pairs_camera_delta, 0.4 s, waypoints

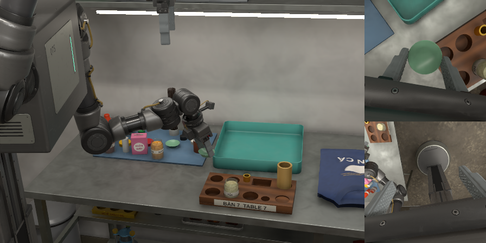R -33 -210 1274, 5 91 42, -8 42 -90, 110. L 81 97 1874, 33 78 54, 49 35 -80, 57. Base. Camera 1004, -5 -90 -42

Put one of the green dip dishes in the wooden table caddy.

R: position x=+0 y=+0 z=+0 | L: position x=+113 y=+29 z=-98 rotation rx=+0.6 ry=+10.0 rz=+3.7 grip=-3 | base forward=+0 left=+0 turn_left=+0.0
